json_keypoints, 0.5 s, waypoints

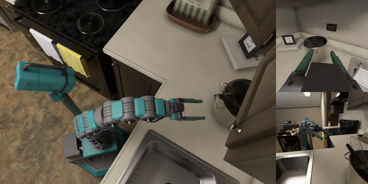R 560 -142 1167, 95 -15 -28, -19 -98 -11, 60. Camera 240 -348 1961, 10 40 -91, 97 -24 0
{"arm": {"points": [445.7, -123.4, 1200.6, 567.1, -102.9, 1171.8, 551.9, -180.7, 1162.9]}}

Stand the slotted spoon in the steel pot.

{"done": true}
